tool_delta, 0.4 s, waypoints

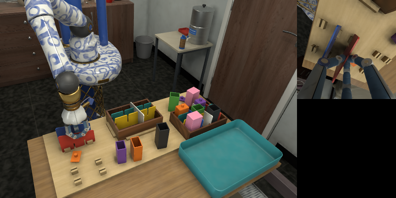R -248 671 618, 0 100 1, 47 0 -88, 0, tips 0 -11 146, 6 4 145, -5 4 146. Base. Camera 758, 3 61 79, 100 -6 0

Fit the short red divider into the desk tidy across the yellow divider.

R501500473500500499526t500524485i473484477m527483474 B500500500
